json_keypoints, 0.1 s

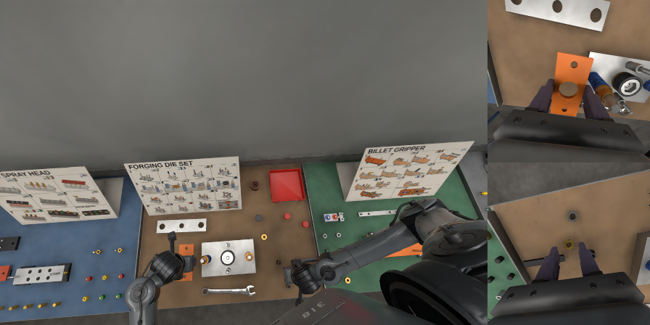R 36 -152 42, 0 0 -100, 42 91 0, 38. L 266 190 117, 0 0 -100, -45 -89 0, 56. Base. Head -29 69. Camera 209 -27 995, 32 -17 -93, -48 -88 0
{"right": {"points": [35.6, -152.3, 161.6, 23.6, -178.7, 41.6, 47.8, -126.2, 41.6]}, "left": {"points": [266.0, 190.3, 237.4, 249.2, 156.7, 117.3, 283.3, 224.1, 117.4]}, "base": [0.0, 0.0, 0.000], "head": [-0.500, 1.198]}

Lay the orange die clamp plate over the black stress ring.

{"right": {"points": [35.6, -152.6, 161.7, 23.7, -179.0, 41.7, 47.9, -126.6, 41.6]}, "left": {"points": [260.0, 174.7, 285.3, 246.5, 146.8, 165.3, 274.0, 202.6, 165.3]}, "base": [0.1, 0.1, 0.000]}
